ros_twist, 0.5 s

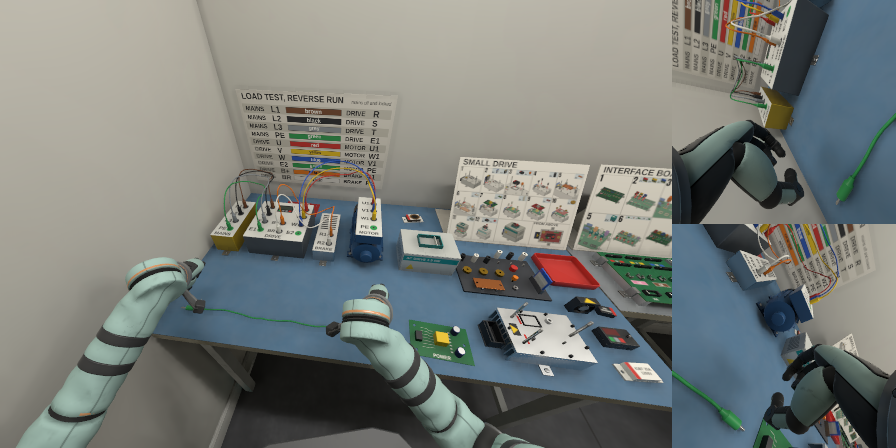R 387 -160 88, 2 -33 -94, 93 -33 13, 11, tips 15 23 90, 15 56 92, 6 37 62. L 514 318 95, 13 43 -89, -97 23 -3, 10, tips 15 -23 91, 15 -55 91, 5 -37 62. Base. Head -7 36. Camera 132 -9 603, 74 -10 -66, -12 -99 1

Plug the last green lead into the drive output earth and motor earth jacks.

right_twist: {linear: {x: -0.047, y: -0.022, z: -0.092}, angular: {x: -0.29, y: 0.34, z: 0.05}}
right_gripper: {position: 0.011}
right_thumb: {thumb_x: 0.000, thumb_y: 0.000, thumb_z: 0.000}
right_index: {index_x: 0.000, index_y: 0.000, index_z: 0.000}
right_middle: {middle_x: 0.000, middle_y: 0.000, middle_z: 0.000}
left_twist: {linear: {x: -0.038, y: 0.056, z: -0.106}, angular: {x: 0.13, y: -0.01, z: -0.25}}
left_gripper: {position: 0.010}
left_thumb: {thumb_x: 0.000, thumb_y: 0.000, thumb_z: 0.000}
left_index: {index_x: 0.000, index_y: 0.000, index_z: 0.000}
left_middle: {middle_x: 0.000, middle_y: 0.000, middle_z: 0.000}
cmd_vel: {linear: {x: 0.000, y: 0.000}, angular: {z: 0.000}}
head: {pan: 0.00, tilt: 0.00}
